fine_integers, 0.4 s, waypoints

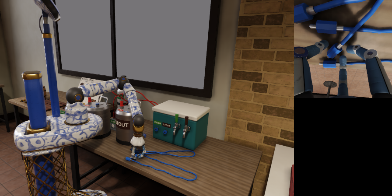R 393 -212 21, -5 0 -100, 10 -99 -1, 37, tips 0 -45 146, 15 9 146, -15 9 146. Base. Camera -65 -1329 752, 41 87 -26, 91 -42 1
39283,-21204,2064,-31293,-1602,804,3724,0,-4486,14641,1520,887,14636,-1509,866,14647,0,0,0

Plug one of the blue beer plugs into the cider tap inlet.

39234,-21270,1881,-31291,-1603,805,3730,0,-4511,14633,1482,862,14634,-1504,853,14650,8,1,1
